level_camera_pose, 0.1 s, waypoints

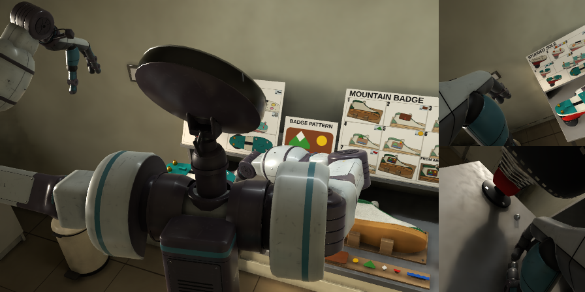R -63 1215 1410, 10 98 19, -89 0 46, 6, tips 24 39 133, 27 77 135, 9 54 93. L -478 535 1241, 0 100 0, -24 0 -97, 119, tips 21 14 152, 30 -130 154, 6 -130 154. Base. Camera 1216, -6 56 83, 99 10 0
R484804602510598519411500546006t500500500i500500500m500500500 L380634560500600500476500403119t500500500i500500500m500500500 B500500500

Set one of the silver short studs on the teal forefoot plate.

R484804603510598519411500547004t500501500i500496501 L381633560500600500476500403119
